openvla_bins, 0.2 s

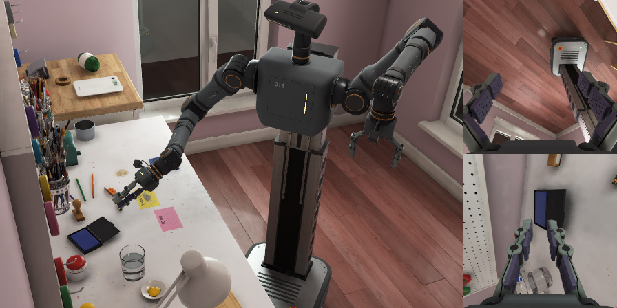R -389 166 1986, -76 64 -11, 34 53 77, 22. L 405 20 1621, -3 83 55, -92 -24 31, 106. Camera 1346, 3 -84 -55

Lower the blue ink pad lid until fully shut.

126 139 134 120 125 137 54 128 128 128 128 128 128 255
